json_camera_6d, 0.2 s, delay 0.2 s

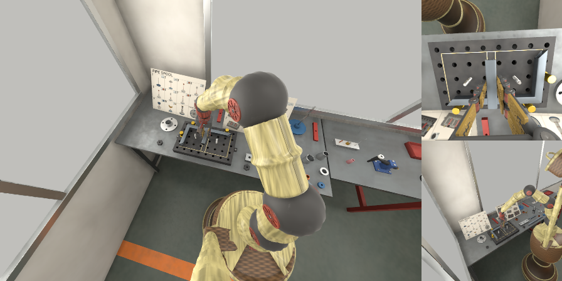R -32 -35 903, 1 50 87, -97 -21 13, 24. Base. Camera 890, 0 -49 -87
{"arm": {"position": [-0.032, -0.035, 0.903], "rotation": [-0.249, 0.841, -0.481, -0.968, -0.212, 0.131], "gripper": 0.024}, "base": [0.000, 0.000, 0.000]}

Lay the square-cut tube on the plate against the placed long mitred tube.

{"arm": {"position": [-0.035, -0.023, 0.923], "rotation": [-0.252, 0.841, -0.480, -0.968, -0.219, 0.125], "gripper": 0.013}, "base": [0.000, 0.000, 0.000]}
